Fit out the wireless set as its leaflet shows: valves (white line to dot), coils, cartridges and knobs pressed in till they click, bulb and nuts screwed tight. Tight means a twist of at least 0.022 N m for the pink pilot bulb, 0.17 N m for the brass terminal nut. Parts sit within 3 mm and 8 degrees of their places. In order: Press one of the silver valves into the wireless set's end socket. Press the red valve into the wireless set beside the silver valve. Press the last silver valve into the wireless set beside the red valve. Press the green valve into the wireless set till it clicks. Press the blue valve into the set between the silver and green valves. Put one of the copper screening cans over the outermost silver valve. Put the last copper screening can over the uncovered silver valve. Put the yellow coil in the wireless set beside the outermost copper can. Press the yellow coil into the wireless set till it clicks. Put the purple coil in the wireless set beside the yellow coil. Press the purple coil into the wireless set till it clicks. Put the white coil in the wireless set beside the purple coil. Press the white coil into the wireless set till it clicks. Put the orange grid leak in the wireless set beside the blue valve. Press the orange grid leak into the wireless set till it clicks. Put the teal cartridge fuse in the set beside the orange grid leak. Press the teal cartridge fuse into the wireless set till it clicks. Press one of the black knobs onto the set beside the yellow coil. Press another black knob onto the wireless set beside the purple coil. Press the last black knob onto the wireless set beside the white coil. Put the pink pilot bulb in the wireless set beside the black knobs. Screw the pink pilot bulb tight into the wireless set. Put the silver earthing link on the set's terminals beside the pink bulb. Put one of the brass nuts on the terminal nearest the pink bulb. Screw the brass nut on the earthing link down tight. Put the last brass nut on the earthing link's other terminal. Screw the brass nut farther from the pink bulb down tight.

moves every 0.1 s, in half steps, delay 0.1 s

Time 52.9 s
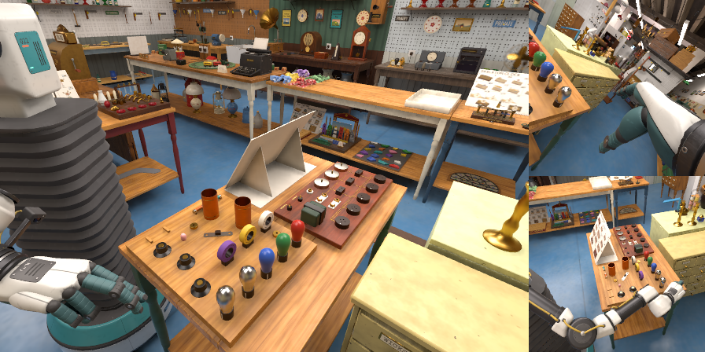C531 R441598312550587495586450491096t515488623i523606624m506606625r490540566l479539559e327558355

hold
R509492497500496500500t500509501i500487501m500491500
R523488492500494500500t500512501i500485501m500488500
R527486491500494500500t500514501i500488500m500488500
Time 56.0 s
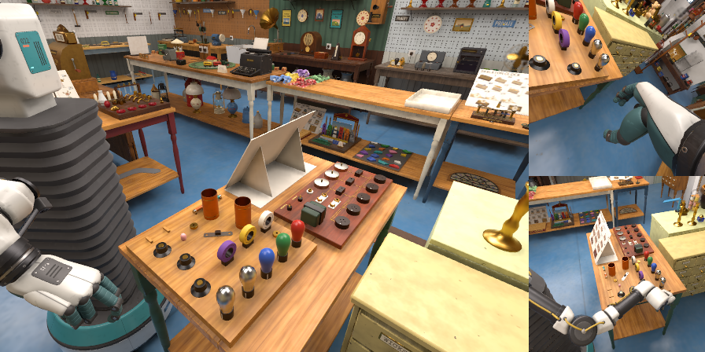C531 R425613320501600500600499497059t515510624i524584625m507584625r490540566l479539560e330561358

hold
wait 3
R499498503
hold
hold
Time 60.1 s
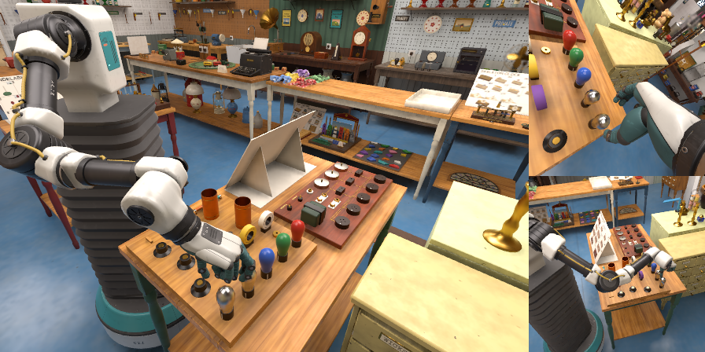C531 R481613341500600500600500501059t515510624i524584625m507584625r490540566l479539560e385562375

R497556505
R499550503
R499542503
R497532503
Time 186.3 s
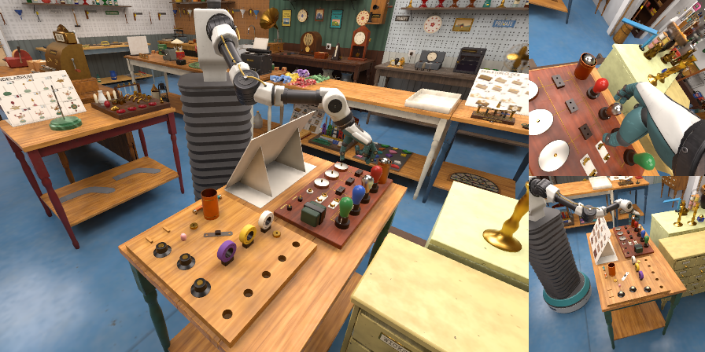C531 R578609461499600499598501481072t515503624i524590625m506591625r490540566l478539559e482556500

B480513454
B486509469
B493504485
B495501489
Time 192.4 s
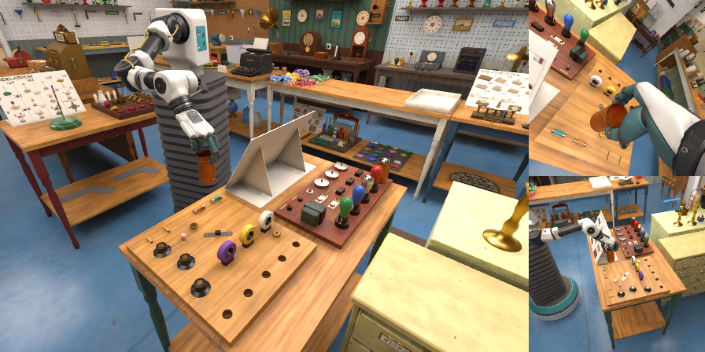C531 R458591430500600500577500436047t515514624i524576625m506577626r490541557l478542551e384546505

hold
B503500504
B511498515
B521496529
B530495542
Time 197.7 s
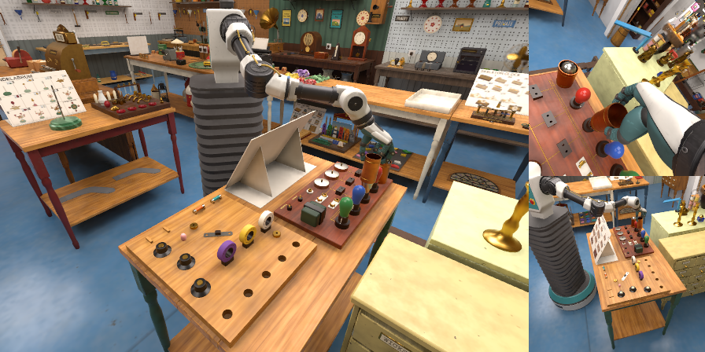C531 R596606455500600500599500483047t516515624i524576625m507577625r490543556l478542551e496545486

R497554503
R499552503
R499544504
R499532504
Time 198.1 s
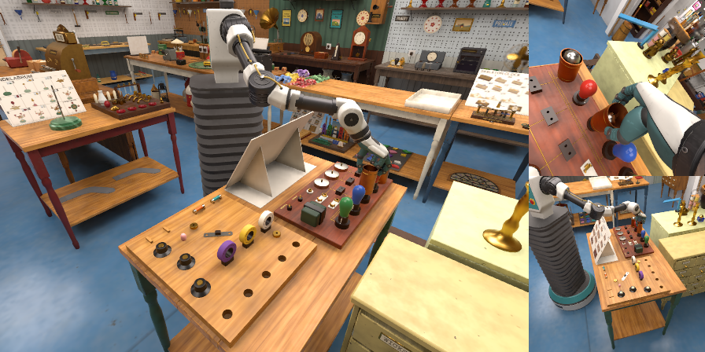C531 R596617455500600500599500483047t516515624i524576625m507577625r490543556l478542551e499554491

R497516503
Rt500511499
R497496503
hold
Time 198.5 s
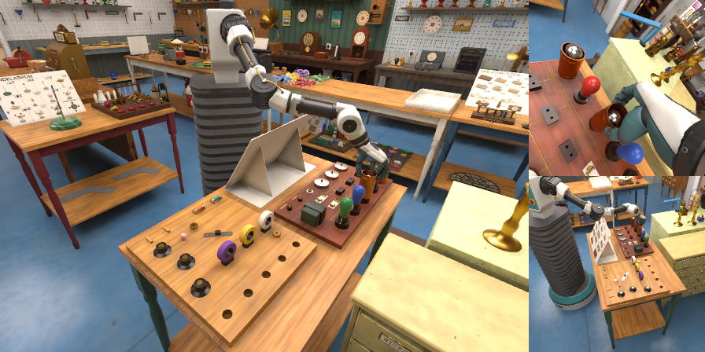C531 R596621455500600499599500483047t516514624i524576625m507577625r490543556l478542551e501557494

hold
R497496503
R497500503
R496502501
R499504503
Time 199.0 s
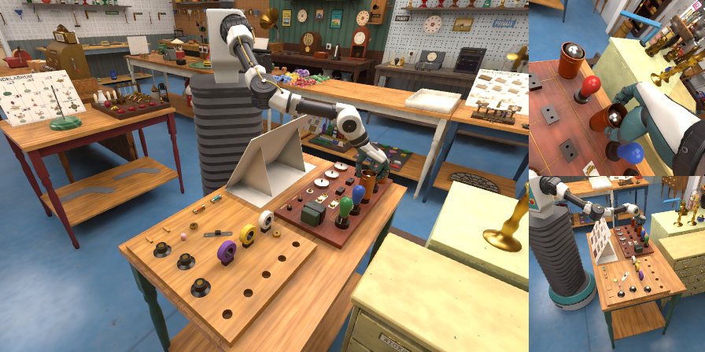C531 R596621455500600499599500483047t515514624i524576625m507577625r490543556l478542551e501557494

R499504503
R499504503
R497504503
R497504503
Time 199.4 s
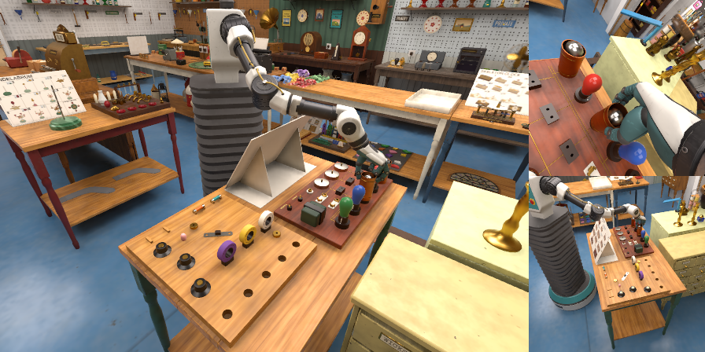C531 R596623455500600499599500483047t515514624i524576625m507577625r490543556l478542551e502558495

R497504503
R499504503
R499506503
R497506503
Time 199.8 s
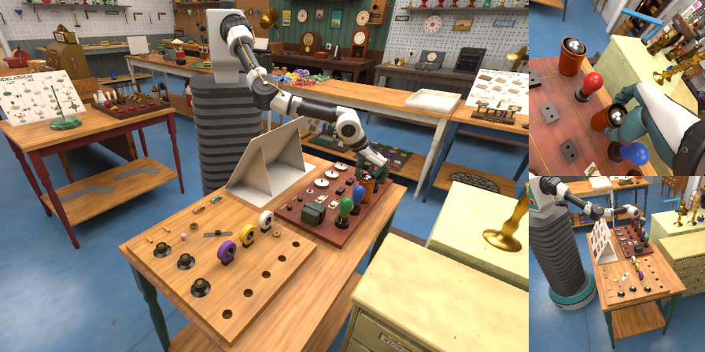C531 R596625455500600499599500483047t515514624i524576625m507577625r490543556l478542551e503559496

R497504503
R497504503
hold
R497500505
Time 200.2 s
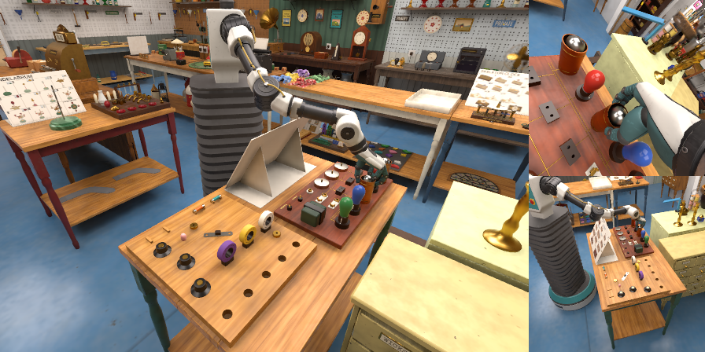C531 R596627454500600499599500483047t515514624i524576625m507577625r490543556l478542551e504560497

hold
hold
Rt500506500i500497500m500498500
Rt501500500i500500501m500499500
Rt500498500i500502500m500502500
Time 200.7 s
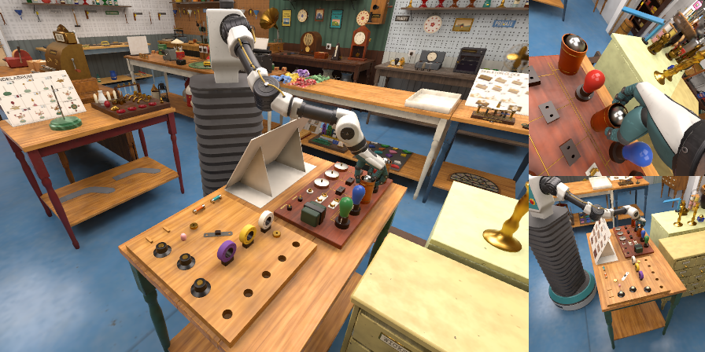C531 R596627455500600499599500483047t515514624i524576625m507577625r490543556l478542551e504560497

Rt500496500i500504500m500504500
Rt500493500i500510499m500508500r500499502l500499501
Rt500495500i500508500r500498506l500500503
Rt500498500r500499504l500499503
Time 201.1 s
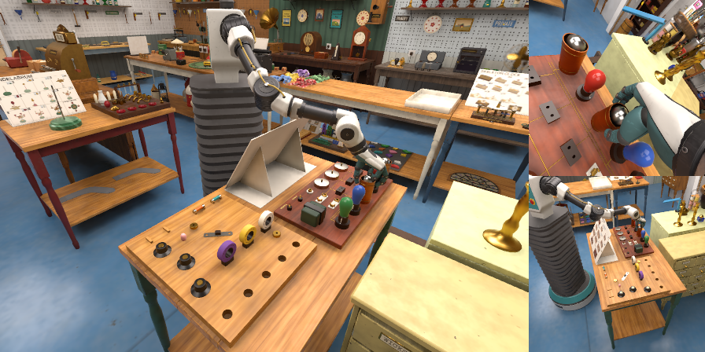C531 R596627455500600499599500483057t515510624i524581625m507582625r490542556l478542551e504560498

Rl501498506
Rr500499505
Rr500499505
Rr500500504l500500502
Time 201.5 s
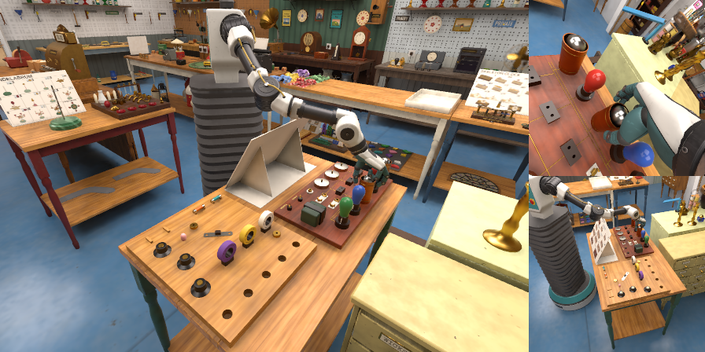C531 R596627455500600499599500483064t515507624i524586626m507586625r490541562l479539557e504560497

Rr500500502
R499478503
R499450503
R501430515
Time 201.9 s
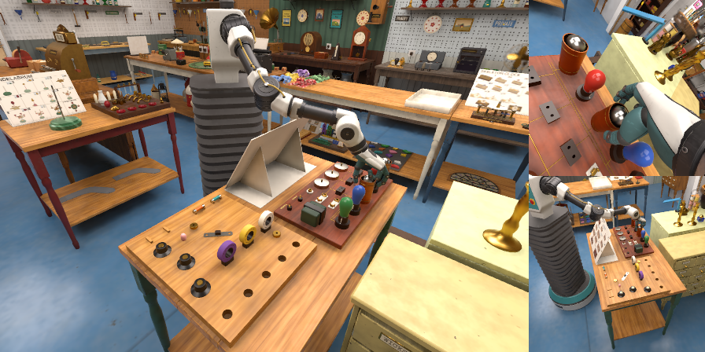C531 R596626455500600499599500483064t515507624i524586626m507586625r490540566l478539559e503560497

R504428537502498499500
R509440558
R514452567
R512470555
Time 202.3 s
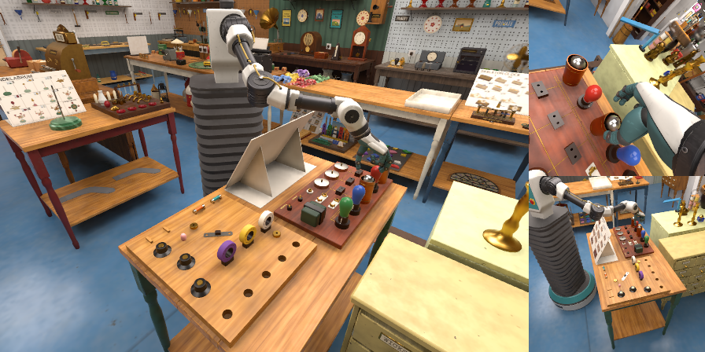C531 R597614461500600500599500484064t515507624i524586626m507586625r490540566l478539559e498554491

R506486530
hold
hold
hold
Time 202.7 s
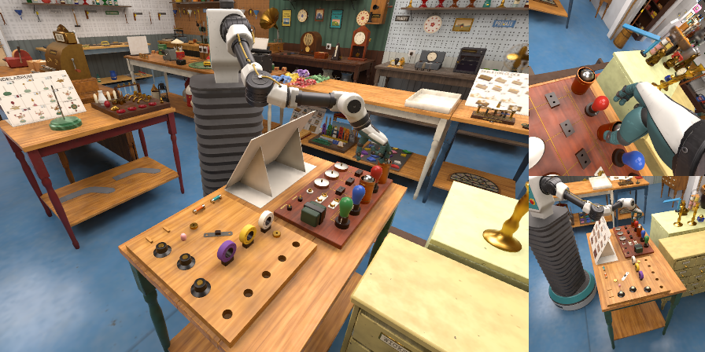C531 R599610468500600500599500484064t515507624i524586626m507586625r490540566l478539559e497554490

hold
hold
R499496503
R501496502
hold
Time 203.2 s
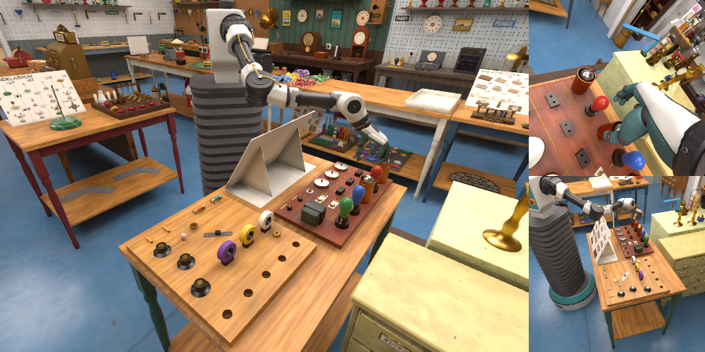C531 R599610467500600500599500484064t515507624i524586626m507586625r490540566l478539559e497554490

hold
hold
hold
B498498493
B495494479
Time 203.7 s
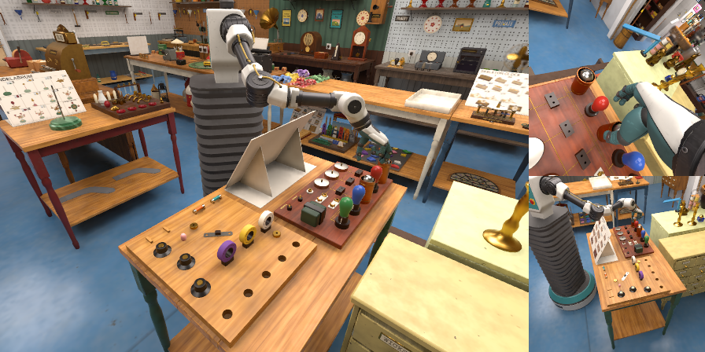C531 R599610467500600500599500484064t515507624i524586626m507586625r490540566l478539559e497554491

B491490465
B487487452
B483484442
B481482435
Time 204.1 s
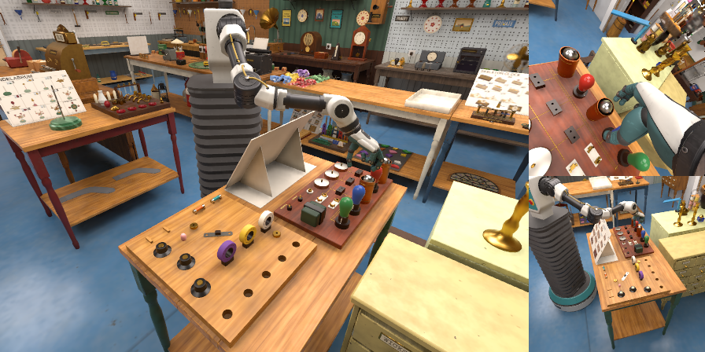C531 R583610450500600500597500475064t515507624i524586626m507586625r490540566l478539559e483554483

B480480429
B480480428
B480481430
B481482433
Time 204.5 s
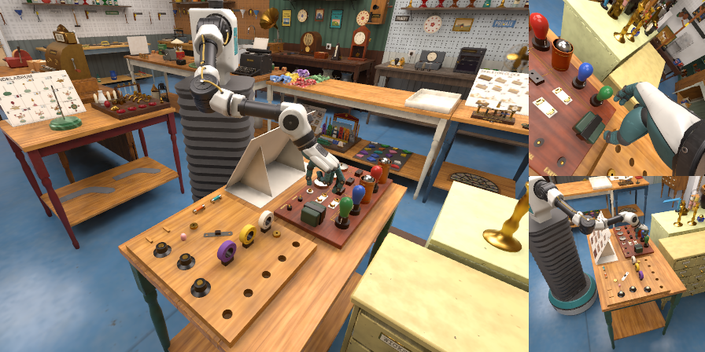C531 R541610418500600500589500455064t515507624i524586626m507586625r490540566l478539559e451554472

B484485442
B487487452
B490490464
B495494479
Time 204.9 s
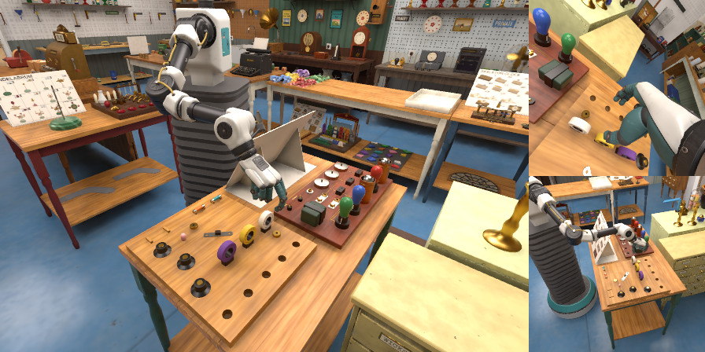C531 R500610399501600500580500440064t515507624i524586626m507586625r490540566l478539559e421554468

hold
hold
hold
hold
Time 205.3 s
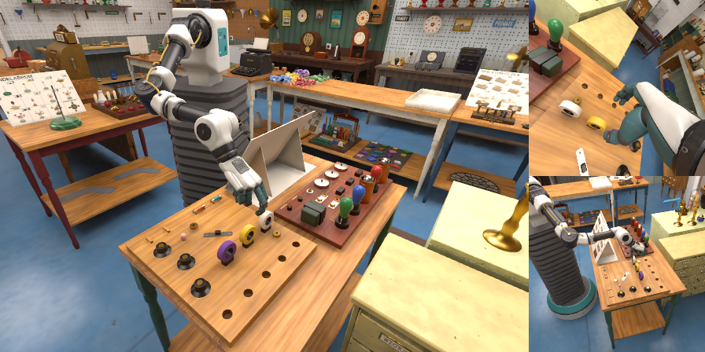C531 R492610396500600500578500437064t515507624i524586626m507586625r490540566l478539559e415555468

hold
hold
hold
hold
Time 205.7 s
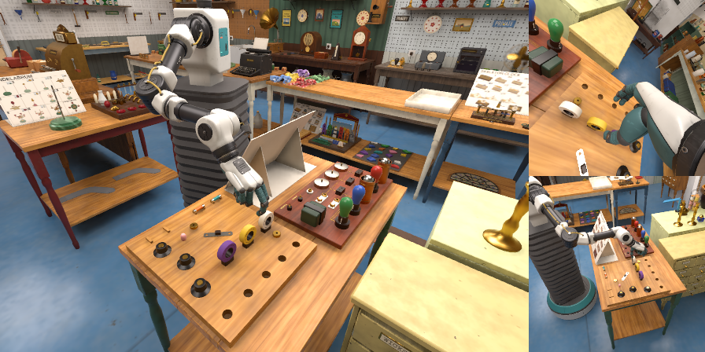C531 R492610396500600500578500437064t515507624i524586626m507586625r490540566l478539559e415554468

R497518503t500503500i500498500m500498500
R494538502t500512500i500489500m500488500
R495544504t500512500i500488500
R495532504t501502500i499500500m500499500
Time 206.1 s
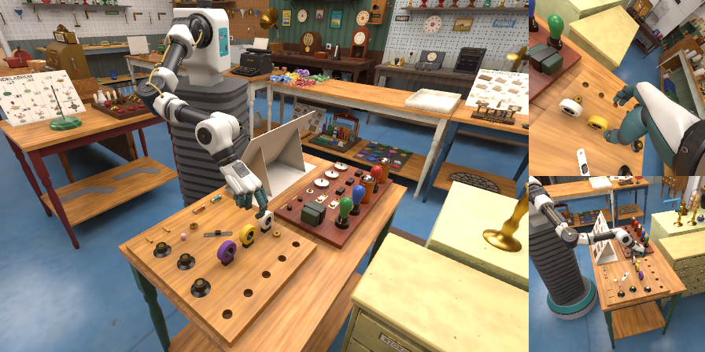C531 R491614396500600500578500437055t515512624i524582626m507582625r490540566l478539559e416557469

R497516503t501506499i499498499m500498499r500500499l501500499
Rt500499500i500498500m500499500r500501500l501500500
Rt500504500i500494500m500496500r500500499
Rt500507499i500494499m500495499r500500497l500500497
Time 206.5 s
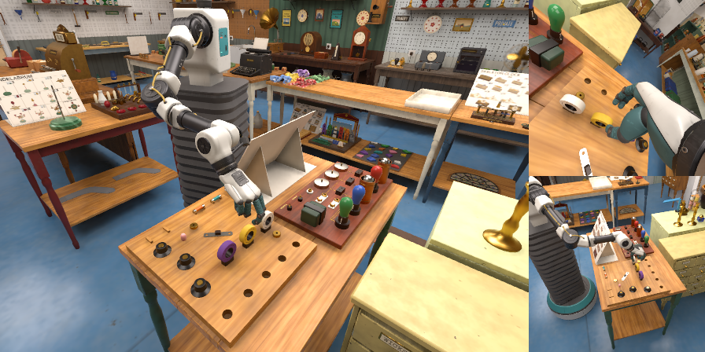C531 R491619396500600500578500437042t515519624i523576625m507576625r490540565l479539559e418559470

Rt500502500i500499500m500499500r500500501l500500501
Rt500505500i500498500m500498500r500501500l500499500
Rt500497501i500502501m500501501r500500502l500500502
hold
hold
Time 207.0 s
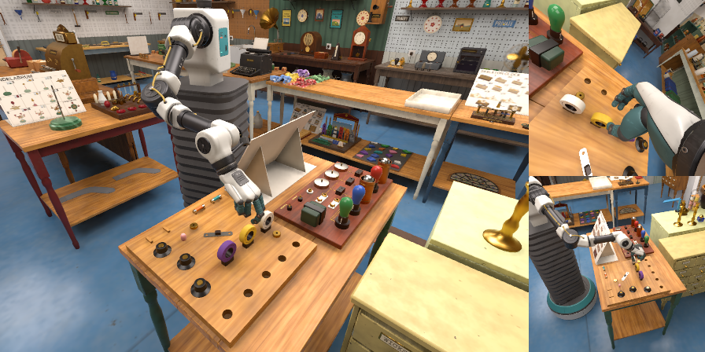C531 R491619396500600500578500437033t515524624i523572625m507572625r490540565l479539559e418559470

R499516503
R499536503
R501548502
R501542502498500501500
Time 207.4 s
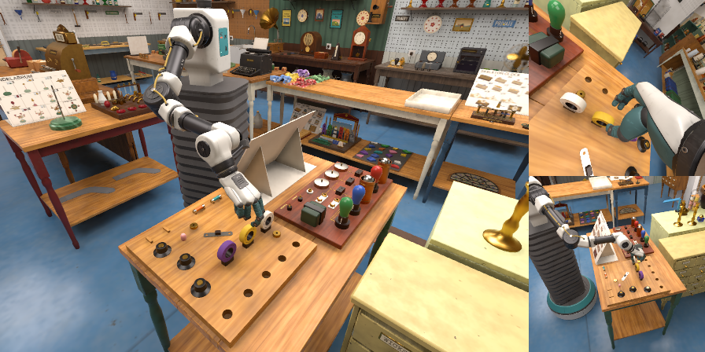C531 R491623396500600500578500437038t515521625i523573626m507573625r490540566l479539560e420562471

R501534502
R499526503
R499512503
hold
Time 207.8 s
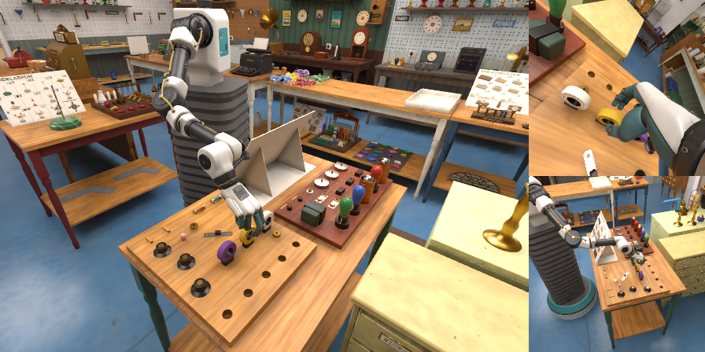C531 R491631396500600500578500437038t515521625i523573626m507573625r490540566l479539560e424565474

R499496503
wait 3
Rt500506500i500494500m500495500
hold
Rt500506500i500493500m500495500
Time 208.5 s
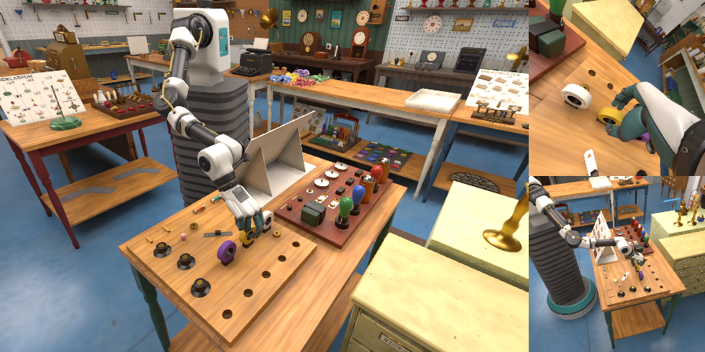C531 R491632396500600500578500437035t515522625i523572626m507572625r490540566l479539560e425566474

Rt500505500i500493500m500495500
Rt500505500i500493500m500495500
Rt500505500i500493500m500495500
Rt500505500i500493500m500495500
